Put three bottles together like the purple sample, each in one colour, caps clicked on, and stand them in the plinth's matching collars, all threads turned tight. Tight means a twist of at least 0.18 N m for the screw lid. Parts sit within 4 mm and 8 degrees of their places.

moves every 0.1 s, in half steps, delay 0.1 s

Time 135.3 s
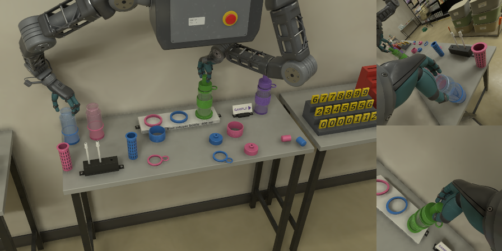C538 R521742653500600501453499588034t515522625i524571626m506572625r490541560e602683574 L373758604501600499403501525063t515493625i524415625m506415625r490460566e379648560

Rt500499500i500501500r500500503 Lt500496500i500505500m500505500
Rr500500502 Lt500496500i500505500m500505500
R500498500t500502500 Lt500496500i500505500m500505500r500499500
R500484500 Lt500496500i500505500m500505500
R499468496t500495500i500506500m500506500 Lt500501500i500505500m500501500
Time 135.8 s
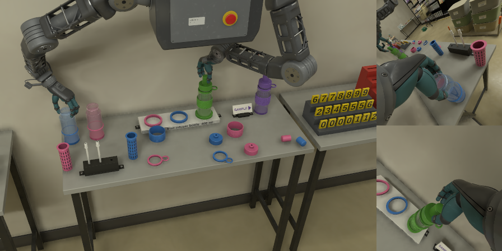C538 R521742653500600501453499588043t515518625i524576626m507575625r490540566e602683574 L373760604501600499403501525048t515486625i524424625m506423625r490460566e380649561

R499456479501504496500t500483500i500517500m500518500 Lt500499500i500501500m500501500
R495452458504508491500t500479500i500520500m500520500 Lt500491499i500503500m500504499r500500499
R492466426506516485500e475488431 Lt501481497i499506499m500508498r500500497
R491488406506520481500e466478414 Lt501477496i499510498m500511497
R492514400506518483500m500502500e470470415 L500500500r500500497
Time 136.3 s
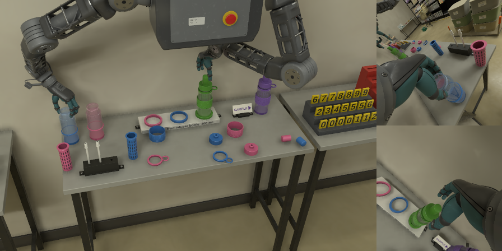C538 R520732645507600504459499591082t515498625i524595626m507595626r490540566e600681565 L373760604501600499403501525044t515485624i524426626m506425626r490459565e380649561

R495536405505516487500i500501500e480468428 L500498502t501477495i499512497m499513496r500500497
R499556414504512493500e491474449 L501484502r500500497
R501568422500508498500 L500464500r500500497
R506574428500508502500 L500438500
R512578429499512504500e512488493 L502414500r500499497
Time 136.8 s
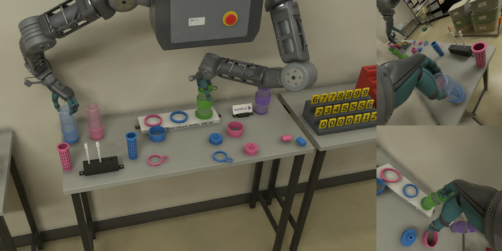C538 R520743620517598506472499596086t515496625i524597626m507597626r490540566e595673547 L373757604500600499403501525043t515484624i524427625m506425625r490459560e379646559

R522578431499516506500e521496507 L506400501500498500500
R531576437498520508500e516494502 L510394502
R538574435498522510500e507490489 L516396502r500499498
R540574435498524510500e501490488 L521398505499498498500
R543574438500528510500e496494491 L535402508
